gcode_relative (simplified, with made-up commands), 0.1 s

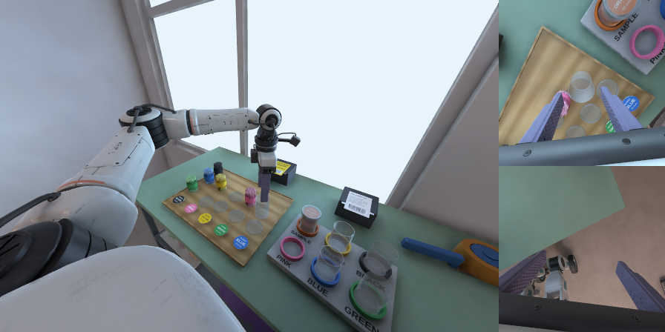R 330 -400 273, 0 0 -100, -42 -91 0, 128. L 478 369 125, -1 1 -100, -64 -77 0, 68. Base. Camera 131 66 503, 58 63 -52, 73 -68 0

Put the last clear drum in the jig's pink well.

T2 G91 G1 X0.7 Y-0.8 Z-8.0
